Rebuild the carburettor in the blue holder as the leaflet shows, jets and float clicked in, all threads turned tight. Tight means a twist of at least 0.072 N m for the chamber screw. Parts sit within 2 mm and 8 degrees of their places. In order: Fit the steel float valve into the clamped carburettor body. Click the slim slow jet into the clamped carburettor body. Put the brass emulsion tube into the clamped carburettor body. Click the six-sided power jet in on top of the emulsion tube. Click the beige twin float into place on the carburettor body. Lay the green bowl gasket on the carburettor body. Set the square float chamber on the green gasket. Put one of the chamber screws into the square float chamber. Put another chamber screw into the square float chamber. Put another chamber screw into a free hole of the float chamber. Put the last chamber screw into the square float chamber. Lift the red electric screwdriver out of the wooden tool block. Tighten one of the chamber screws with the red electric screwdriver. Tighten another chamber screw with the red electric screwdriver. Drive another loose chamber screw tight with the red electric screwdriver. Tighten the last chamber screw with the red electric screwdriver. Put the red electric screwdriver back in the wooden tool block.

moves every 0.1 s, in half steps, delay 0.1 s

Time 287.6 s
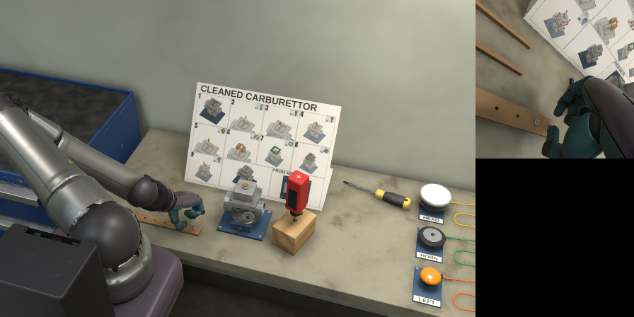C541 R469769492523597489554497584006t517532606i518562607m506543574r490540566l478539559e385656459

R485532507
R489530505
R496520499
hold
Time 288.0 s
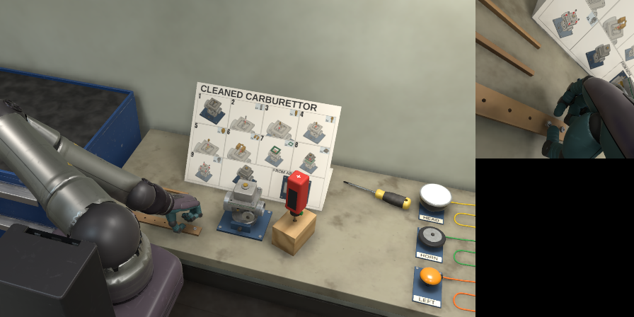C541 R467774493523597489554497584006t517532606i518562607m506543574r490540566l478539559e384661459

hold
hold
Rt500502500i500498500
Rt500505500i500496500
Ri500496500
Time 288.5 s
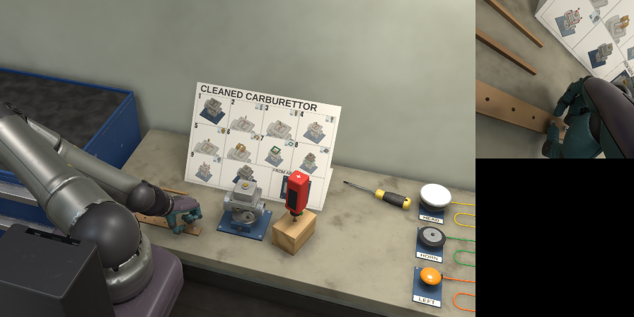C541 R467774493523597489554497584004t517533606i518561608m506543574r490540566l478539559e384661459

Ri500495500
Rt500497500i500495500
Ri500495500
Ri501495500
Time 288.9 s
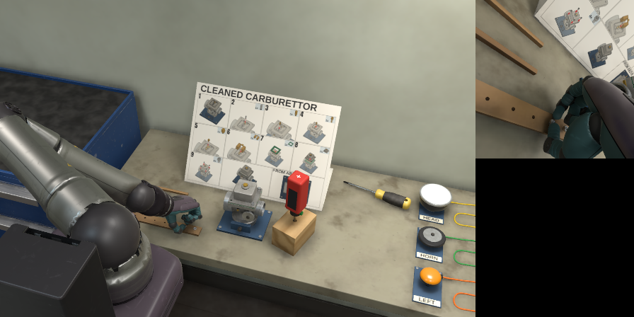C541 R467774493523597489554497584000t517534606i519556608m506543574r490540566l478539559e384661459

Rt500501499i500499499
Rt501505498i501498498m500500497r500500498l501500498
R501488498r500500497
R501472498500502500500i501497499m500500497l501501497
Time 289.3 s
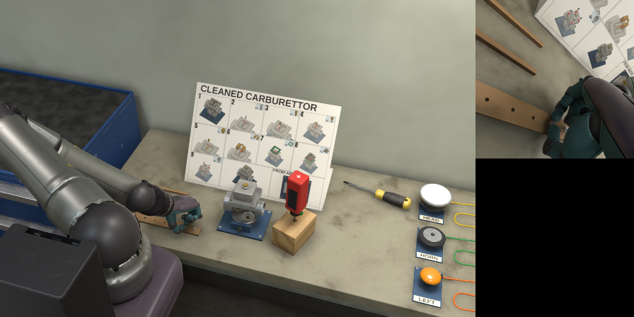C541 R467774493523597489554497584000t517534606i519553607m506543574r490540566l479539559e384661459

R514446505501506498500m500500497r500500497
R529426511501514498500i500496498m500500497r500500497l500500498
R552412520500520500500t500504499m500500497r500500497l500500498
R570408529500524500500
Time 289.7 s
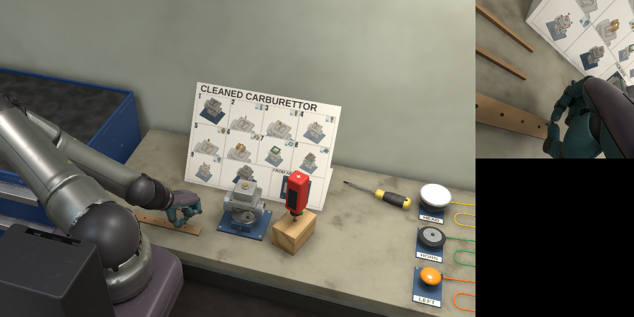C541 R469766494523597488557497582000t518535606i519553608m506544569r491540561l479540555e388650459

R587410536500526500500m500500497r499501498l500501498
R597412540500526500500
R601418541500526500500
R603422542500526500500m500501499r500501498l500501499
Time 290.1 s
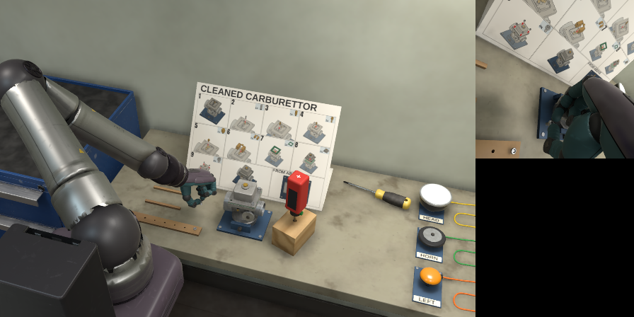C541 R482752500521597485568497573000t517535607i519553608m506544566r490540559l478541553e404634464

R606430545500526500500
R606440545501526498500
R586474535501520498500
R555514520
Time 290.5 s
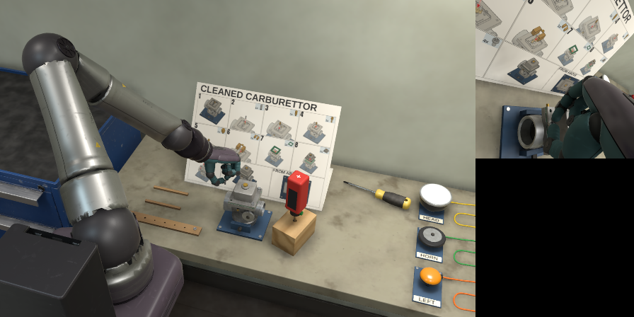C541 R499741507518597482578497563000t517535607i519553608m506544565r490541558l478542552e420626467

R524534508500506500500
hold
hold
hold
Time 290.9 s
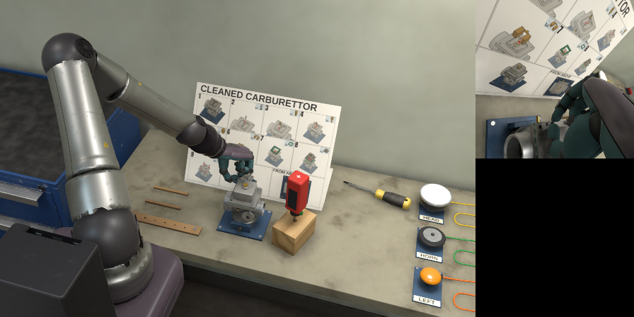C541 R503745509518597481580497559000t517535607i519553608m506545565r490541558l478542552e422630470

hold
R500500497
R501504496501500508500
R502508494503500520500
R506510492503500527500
